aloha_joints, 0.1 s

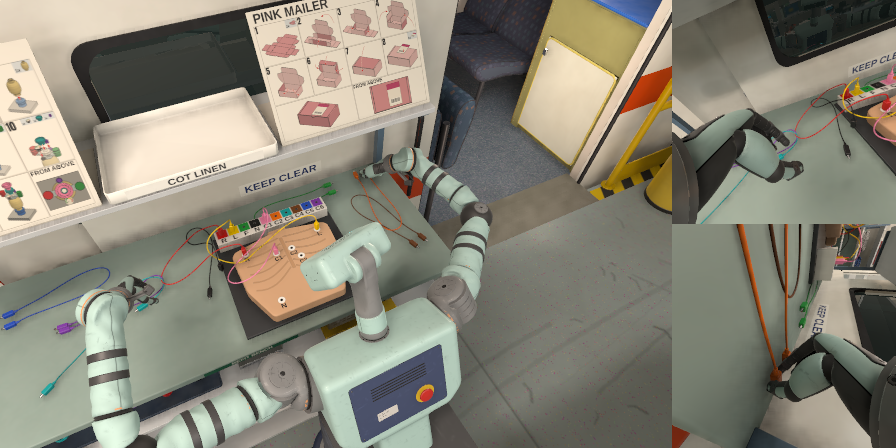R joints 87 75 -52 71 -79 52 73, 768 -333 11, 71 -9 -70, 13 99 0, 6, tips 13 26 105, 13 51 106, 5 37 63. L joints 124 129 -74 109 141 -84 56, 478 431 180, 9 -42 -90, -98 -21 0, 16, tips 13 -19 104, 13 -59 105, 5 -37 62. Torso joints 58. Base. Camera -226 263 1096, 58 -27 -76, -44 -90 -2
[2.172, 2.259, -1.286, 1.898, 2.456, -1.464, 0.982, 0.20, 0.013, -0.019, 0.104, 0.013, -0.059, 0.105, 0.005, -0.037, 0.062, 1.516, 1.311, -0.914, 1.240, -1.371, 0.899, 1.269, 0.07, 0.013, 0.026, 0.105, 0.013, 0.051, 0.106, 0.005, 0.037, 0.063, 0.058, 0.000, 0.000, 0.000]

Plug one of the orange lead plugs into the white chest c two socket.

[2.172, 2.259, -1.286, 1.898, 2.456, -1.464, 0.982, 0.20, 0.013, -0.020, 0.104, 0.013, -0.060, 0.105, 0.005, -0.037, 0.062, 1.516, 1.311, -0.915, 1.240, -1.371, 0.899, 1.269, 0.00, 0.013, 0.031, 0.105, 0.014, 0.044, 0.106, 0.005, 0.037, 0.062, 0.058, 0.000, 0.000, 0.000]
